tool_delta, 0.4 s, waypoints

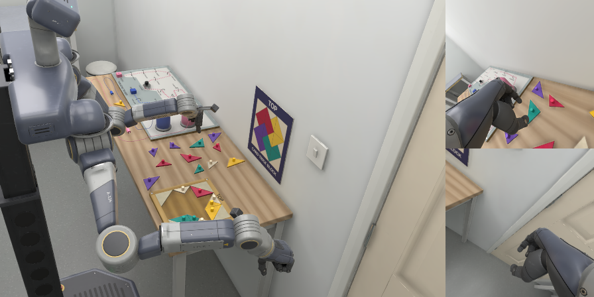R 210 951 767, 0 100 0, 90 0 45, 18, tips 15 24 125, 15 70 126, 7 43 74, -10 40 66, -22 39 60. L -23 970 1502, 14 98 13, -9 15 -99, 17, tips 15 -25 124, 15 -70 125, 6 -43 74, -10 -40 66, -22 -39 60. Base. Camera 1094, 4 58 81, 100 -8 0

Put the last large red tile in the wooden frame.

R500500500500500500499t500500500i500500500m500500500r500500500l501500499 L464578559482486509499t500500500i500500500m500500500r500499500l501500500 B500500500
